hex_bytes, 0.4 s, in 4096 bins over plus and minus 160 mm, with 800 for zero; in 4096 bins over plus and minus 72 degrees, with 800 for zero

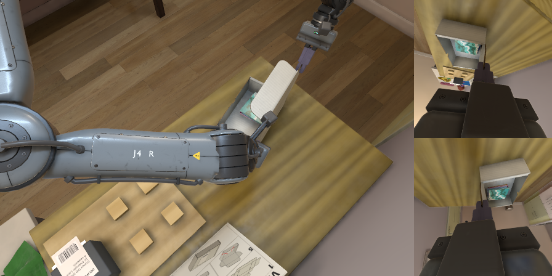R 101 641 265, 30 84 45, -84 1 54, 2. L 263 641 515, -28 84 -47, 84 -1 -54, 2. Base. Camera 814, -3 91 41, 100 4 0

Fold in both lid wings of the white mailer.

7F28688038957FF8F1FEF7D77438226E0809644FFF800800800
